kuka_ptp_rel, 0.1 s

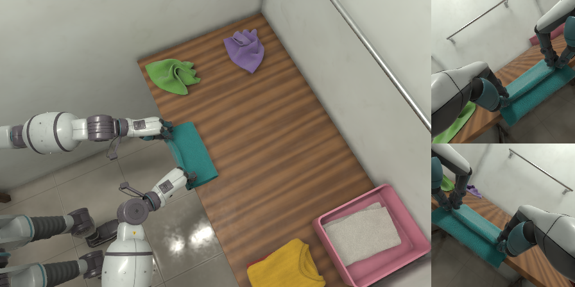R joints 32 34 -63 115 -29 -58 71, 573 3 44, 46 9 -88, 87 18 47, 0, tips 21 43 154, 31 63 155, 6 60 154. L joints 0 25 -13 118 2 -34 19, 572 188 46, 46 -9 -88, -87 17 -47, 0, tips 22 -47 154, 31 -64 155, 5 -59 154. Torso joints 535. Base. Camera 562 -269 1148, 14 30 -94, 90 -43 0

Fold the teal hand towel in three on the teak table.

R: GRIP(0.1)
R: SET_thumb({thumb_x -1.9, thumb_y -19.0, thumb_z 7.0})
R: SET_index({index_x 1.2, index_y 18.0, index_z 5.0})
R: SET_middle({middle_x -0.5, middle_y 14.1, middle_z 3.1})
L: PTP_REL {A1 0.23, A2 0.32, A3 -0.12, A4 0.09, A5 0.66, A6 -0.73, A7 0.14}
L: SET_thumb({thumb_x -2.2, thumb_y 18.9, thumb_z 7.0})
L: SET_index({index_x 0.7, index_y -18.2, index_z 6.1})
L: SET_middle({middle_x -1.0, middle_y -15.0, middle_z 4.0})
